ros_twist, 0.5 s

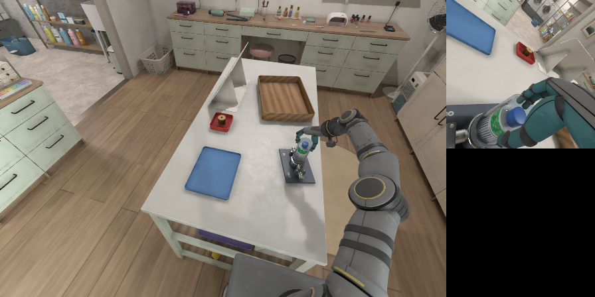R 657 3 950, 0 0 -100, 53 85 0, 52, tips 13 6 105, 17 71 105, 3 71 105. Base. Head 16 48. Camera 16 180 1555, 64 18 -74, 27 -96 0

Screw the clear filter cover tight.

twist: {linear: {x: -0.001, y: 0.000, z: -0.006}, angular: {x: -0.01, y: 0.01, z: -1.85}}
gripper: {position: 0.037}
thumb: {thumb_x: 0.001, thumb_y: 0.002, thumb_z: 0.000}
index: {index_x: 0.001, index_y: -0.002, index_z: 0.000}
middle: {middle_x: 0.000, middle_y: 0.000, middle_z: 0.000}
cmd_vel: {linear: {x: 0.000, y: 0.000}, angular: {z: 0.000}}
head: {pan: 0.00, tilt: 0.00}
